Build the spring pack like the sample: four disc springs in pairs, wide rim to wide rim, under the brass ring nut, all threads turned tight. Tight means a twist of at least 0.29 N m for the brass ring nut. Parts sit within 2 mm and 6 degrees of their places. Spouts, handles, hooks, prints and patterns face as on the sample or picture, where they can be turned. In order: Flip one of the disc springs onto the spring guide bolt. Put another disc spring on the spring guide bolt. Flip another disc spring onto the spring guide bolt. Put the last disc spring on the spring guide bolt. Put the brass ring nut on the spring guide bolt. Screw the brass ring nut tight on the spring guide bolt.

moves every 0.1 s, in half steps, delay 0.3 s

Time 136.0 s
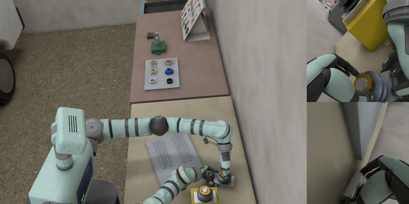C541 R530842497577560478527500596033t512508604i511570605m506538553e445796429 L538829494500600500491500600023t515485605i512437606m505462553e468788537

L494496499500470500500t500502500i500498500
L496498498499452502500t499506500i501494500m500501504e488496548
L496496498500430500500t498505500m500500505
L496496498500418500500m500500505
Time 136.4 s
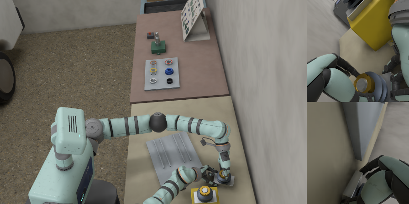C541 R530842496577560478527500596033t513508605i513570605m506538553e445796428 L538829494500600500481500598026t515487605i511435606m505462553e468789544

L495496497498414499500m500500505
L497496496498412499500m500500504
L497496496500412500500t499500500m500501504
L499494497498432499500
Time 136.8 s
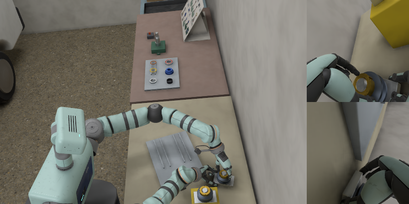C541 R530842497577560478527500596033t513508605i513570605m506538553e445796428 L537829494500600501431499572034t514492605i512429606m505463558e465786556

L498494499498468499500m500500501
L498496499500490500500
L498496499
hold
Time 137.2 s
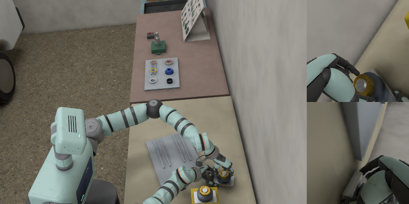C541 R530842497577560478527500596033t513508605i513570605m506538553e445796429 L537829494500600500403500525033t513492605i512429606m505464562e465779556

Lt500496500i500504500
L496496498500498500500t500490500i500510500
Lt500489500i500511500
Lt500489500i500512500
L498498499500502500500t500494499i501508499
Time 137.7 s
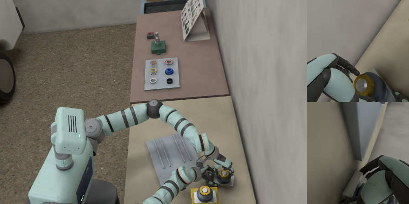C541 R530842497577560478527500596033t513508605i513570605m506538553e445796429 L538829494500600500403500523033t513492605i512430606m505463562e465778555

L498498499500506500500t501479494i503523493m500500498
L496498498500508500500t504464486i506535484m500500497
L496496498500508500500t504460483i506538481
L496496498500516500500t504459482i507540481m500500497
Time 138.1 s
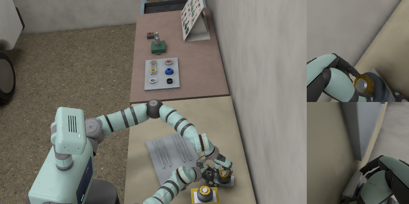C541 R530842497577560478527500596033t513508605i513570605m506538553e445796429 L538829494500600500403500523023t513486605i512437606m505463562e465778555

L496496498500530500500
L496496498500540500500m500500497
L496496498500542500500i507540480
L496496498501542498500
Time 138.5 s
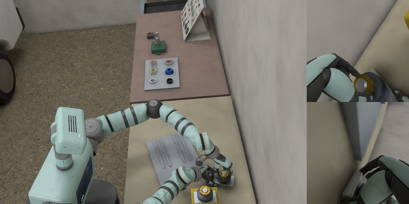C541 R530842497577560478527500596033t513508605i513570605m506538553e445796429 L538829494500600500405500531021t514484605i513438605m505463559e465779556

L496496498501542498500t500460482m500500498
L496496498500542500500
L496496498500542500500
L496496498500540500500t498460482m500499498
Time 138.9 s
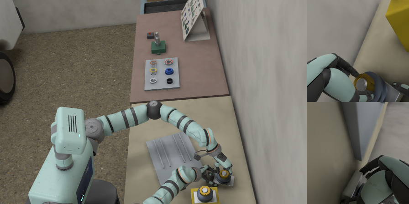C541 R530842497577560478528500596033t513508605i513570605m506538553e445796429 L538829494500600500419500559020t517484605i512438605m505463556e464783558

L496496498500532500500
L496496498500526500500t496461482
L496496500501524498500
L494496499501522498500
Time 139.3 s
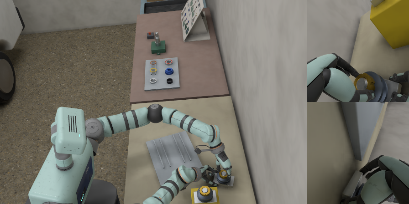C541 R530841497577560478528500596033t514508605i513570605m506538553e445796429 L538829494500600500441500580020t519483605i512438605m505463554e465787555

L496496500500520500500t494461483
L496496498500518500500
L495496497500516500500
L496496500500514500500t493461482i508541479
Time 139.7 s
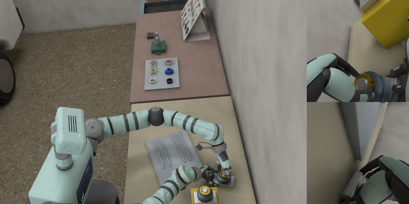C541 R530841497577560477528500596033t514508605i513570605m506538553e445796429 L537829494500600500455500590020t519483604i512438605m505462553e466788552

L496496500502514501500
L496496498502512501500t492461483i507542479
L496496498501512498500
L494496499501512498500
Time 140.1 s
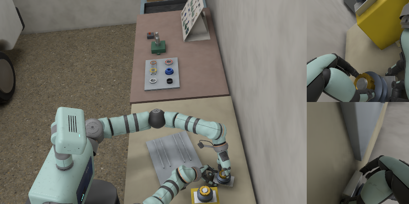C541 R530841497576560477528500596033t514509605i513570605m506538553e445796429 L538829494500600499466501594021t519483604i511438605m505462553e466789549

L494496499500512500500t491461483
hold
L496496500500506500500
Lt490461482
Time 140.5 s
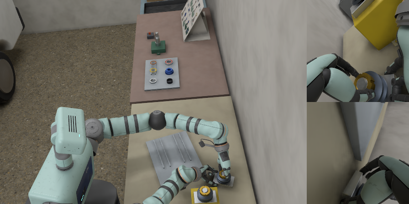C541 R530841497576560477529500596033t514509605i513570605m506538553e445796429 L538829494500600500473500596021t519483604i512437605m505462553e467789547

hold
hold
L496496498500508500500
L496496498500512500500t491462482i507543478
